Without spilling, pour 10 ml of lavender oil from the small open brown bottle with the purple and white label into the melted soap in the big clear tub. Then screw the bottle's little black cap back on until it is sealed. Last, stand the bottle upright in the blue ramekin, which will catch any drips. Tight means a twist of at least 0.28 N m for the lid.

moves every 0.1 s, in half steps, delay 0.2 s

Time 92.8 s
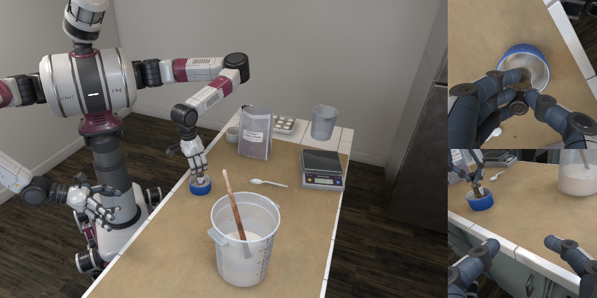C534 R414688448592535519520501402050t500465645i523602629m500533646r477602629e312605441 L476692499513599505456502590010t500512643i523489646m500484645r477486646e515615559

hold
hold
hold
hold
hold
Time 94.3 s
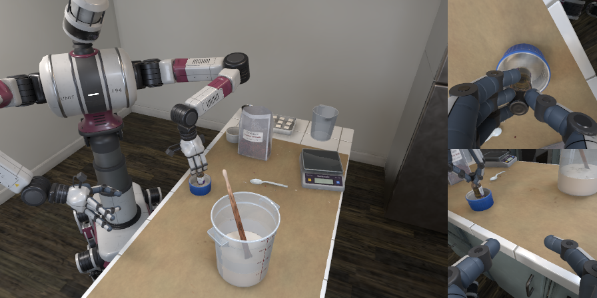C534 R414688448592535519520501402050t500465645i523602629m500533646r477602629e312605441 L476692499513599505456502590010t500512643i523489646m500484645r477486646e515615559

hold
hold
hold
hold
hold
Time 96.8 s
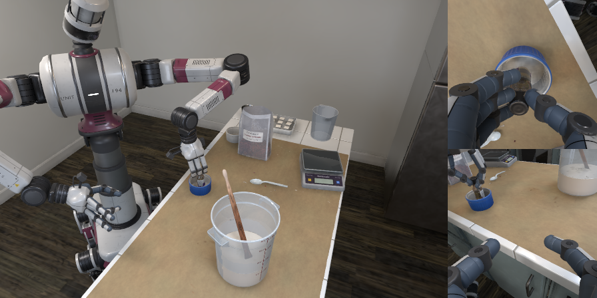C534 R414688448592535519520501402050t500465645i523602629m500533646r477602629e312605441 L476695500513599505456502590010t500512643i523489646m500484645r477486646e515616558

L500508500
L500506500
L500504500
L500504500
L500506500
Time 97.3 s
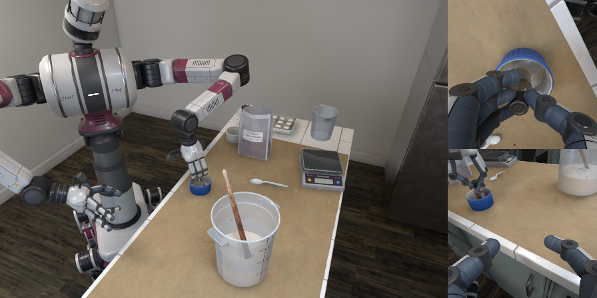C534 R414688448592535519520501402050t500465645i523602629m500533646r477602629e312605441 L476698499513599505456502590010t500512643i523489646m500484645r477486646e515617557

L500500500
hold
hold
hold
hold
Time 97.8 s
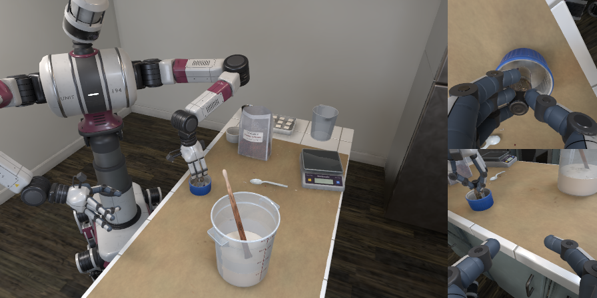C534 R414688448592535519520501402050t500465645i523602629m500533646r477602629e312605441 L476698499513599505456502590010t500512643i523489646m500484645r477486646e515617557

hold
hold
hold
hold
hold
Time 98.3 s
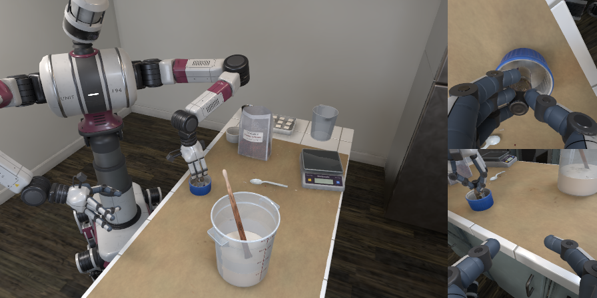C534 R414688448592535519520501402050t500465645i523602629m500533646r477602629e312605441 L476698499513599505456502590010t500512643i523489646m500484645r477486646e515617557

hold
Lt500488494m500520491r500502500
Lt500498499m500504499r500501500
Lt500501500m500499500r500500499
Lt500502500m500498500r500500499
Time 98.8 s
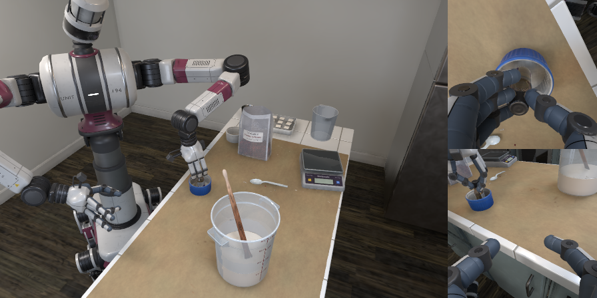C534 R414688448592535519520501402050t500465645i523602629m500533646r477602629e312605441 L476698499513599505456502590010t500512643i523489646m500484645r477486646e515617557

Lt500503500m500498500
Lt500509500i500485504m500495500r500486505
Lt500520501i500450504m500485501r500449504
Lt500519501i500439499m500484501r500431495
Lt500513501i500439491m500491501
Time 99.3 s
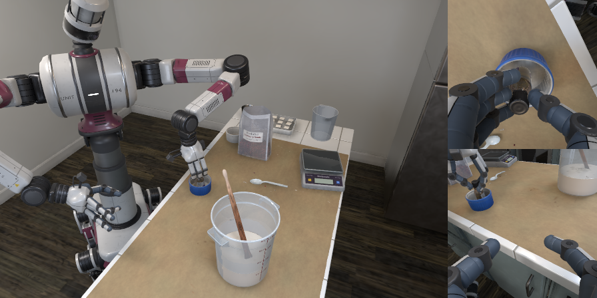C534 R414688448592535519520501402050t500465645i523602629m500533646r477602629e312605441 L476698499513599505456502590019t500516643i523487647m500480646r477484646e515617557

Li500454483m500498500r500459483
Li500470484r500476486
Li500482488r500482488
Li500488491
Li500493495r500494495
